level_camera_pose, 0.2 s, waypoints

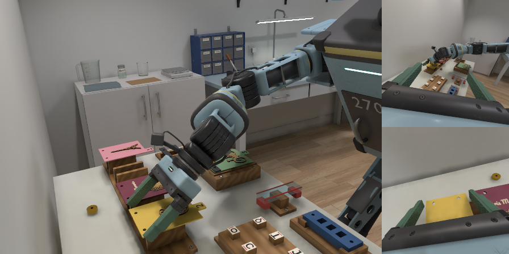R -117 376 527, -71 62 -33, -42 0 91, 110. L 322 165 394, -79 13 59, 61 17 77, 110. Base. Camera 451, -2 35 94, 100 6 0
R471594382429562467458500591110 L581541349421513559561517577110 B500500500

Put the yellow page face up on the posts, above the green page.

R471594382429562467458500591070
